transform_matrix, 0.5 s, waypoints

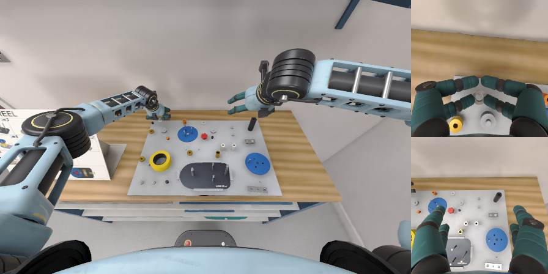R 500 -151 279, 60 0 -80, 0 -100 0, 112, tips 19 -66 131, 19 66 131, -19 66 131, -19 -66 131. L 698 254 46, 42 4 -91, 9 -100 -1, 2, tips 19 9 106, 19 -9 105, -19 -15 109, -19 14 109. Base. Head 0 52. Camera 130 0 582, 62 0 -78, 0 -100 0
right matrix: 0.797 -0.003 0.604 0.500 -0.002 -1.000 -0.001 -0.151 0.604 0.000 -0.797 0.279; gripper: 0.112; thumb: 0.019 -0.066 0.131; index: 0.019 0.066 0.131; middle: -0.019 0.066 0.131; ring: -0.019 -0.066 0.131
left matrix: 0.902 0.093 0.422 0.698 0.082 -0.996 0.044 0.254 0.425 -0.005 -0.905 0.046; gripper: 0.002; thumb: 0.019 0.009 0.106; index: 0.019 -0.009 0.105; middle: -0.019 -0.015 0.109; ring: -0.019 0.014 0.109
base: 0.000 0.000 0.000
head: 0.001 0.899

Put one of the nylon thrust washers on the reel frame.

right matrix: 0.797 -0.003 0.604 0.501 -0.002 -1.000 -0.002 -0.151 0.604 0.000 -0.797 0.279
left matrix: 0.905 0.084 0.418 0.542 0.074 -0.996 0.041 0.153 0.420 -0.006 -0.908 0.079; middle: -0.019 -0.008 0.104; ring: -0.019 0.008 0.104
